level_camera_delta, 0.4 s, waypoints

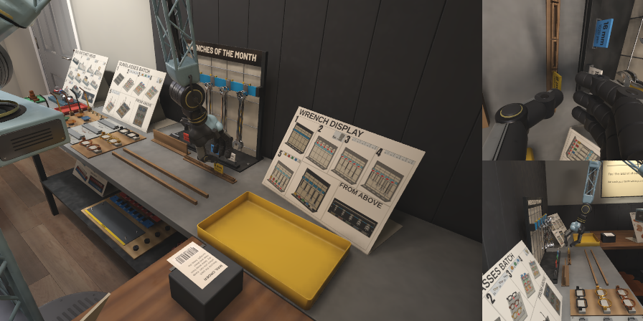R -76 501 940, 27 91 32, 58 -42 70, 14, tips 0 -11 175, 30 27 179, 0 26 178, -30 27 179. Camera 1437, 1 48 88, 100 -3 0

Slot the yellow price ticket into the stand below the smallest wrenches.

R500542500501500499499t500499501i500500500m500500501r500500500
